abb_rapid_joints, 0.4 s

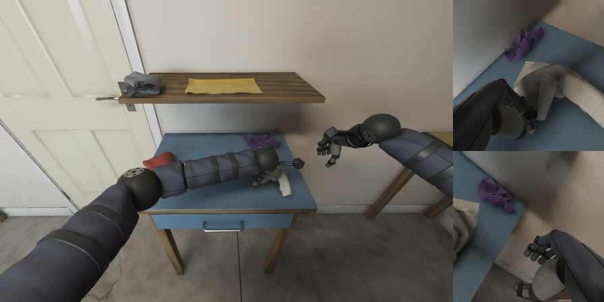R joints 68 62 -60 96 -119 67 -148, 617 -356 921, 5 0 -100, 100 0 5, 45, tips 15 17 124, 21 77 126, 4 77 125, -13 77 122, -28 79 109. L joints 76 -2 -86 73 37 -79 75, 601 -124 831, 4 0 -100, -100 6 -4, 0, tips 14 -37 125, 22 -49 125, 4 -48 125, -13 -47 122, -28 -49 109. Torso joints 605. Base. Head 0 38. Camera 136 0 1329, 79 0 -62, 0 -100 0
T_ROB_R: MoveAbsJ [68.0,62.3,-59.8,96.3,-119.4,66.9,-147.5], vmax, fine, tool0;
T_ROB_R: g_MoveTo 45.1;
T_ROB_R: Set_thumb [15.0,16.6,124.1];
T_ROB_R: Set_index [21.4,76.6,125.7];
T_ROB_R: Set_middle [4.1,76.7,125.3];
T_ROB_R: Set_ring [-12.7,77.3,121.6];
T_ROB_R: Set_little [-28.0,78.7,109.3];
T_ROB_L: MoveAbsJ [75.6,-2.4,-85.6,72.8,37.2,-78.7,75.1], vmax, fine, tool0;
T_ROB_L: g_MoveTo 0.0;
T_ROB_L: Set_thumb [13.7,-37.1,125.2];
T_ROB_L: Set_index [21.8,-49.1,125.3];
T_ROB_L: Set_middle [3.7,-48.0,125.5];
T_ROB_L: Set_ring [-12.6,-47.0,122.0];
T_ROB_L: Set_little [-27.8,-48.6,109.3];
Set_torso [605.0];
Set_base [0.0,0.0,0.0];
Set_head [-0.1,38.1];

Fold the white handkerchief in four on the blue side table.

T_ROB_R: MoveAbsJ [68.1,62.3,-59.7,96.2,-119.3,66.9,-147.6], vmax, fine, tool0;
T_ROB_R: g_MoveTo 44.9;
T_ROB_R: Set_thumb [15.3,16.8,124.9];
T_ROB_R: Set_index [21.3,76.7,125.7];
T_ROB_R: Set_middle [4.2,76.5,125.2];
T_ROB_R: Set_ring [-12.7,77.0,121.5];
T_ROB_R: Set_little [-27.9,78.9,109.3];
T_ROB_L: MoveAbsJ [76.7,2.7,-86.0,80.4,36.9,-78.8,74.9], vmax, fine, tool0;
T_ROB_L: Set_thumb [16.0,-52.9,119.8];
T_ROB_L: Set_index [20.4,-42.2,122.8];
T_ROB_L: Set_middle [4.7,-44.2,123.5];
T_ROB_L: Set_ring [-12.6,-46.9,122.0];
T_ROB_L: Set_little [-27.7,-49.4,109.3];
Set_base [0.2,0.0,0.0];
Set_head [0.0,38.0];
